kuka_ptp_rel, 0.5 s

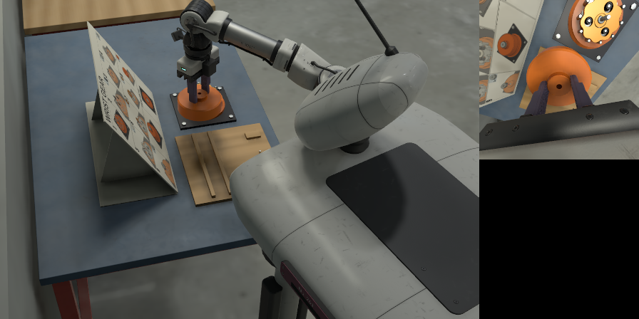R joints 48 107 -77 84 -74 104 17, 782 -34 157, 0 0 -100, 39 -92 0, 39. Torso joints 551. Base. Camera -440 595 1208, 62 -38 -68, -51 -86 2

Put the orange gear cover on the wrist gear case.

PTP_REL {A1 -10.81, A2 -0.62, A3 -5.57, A4 -27.47, A5 -6.09, A6 0.41, A7 -19.34}
GRIP(29.3)
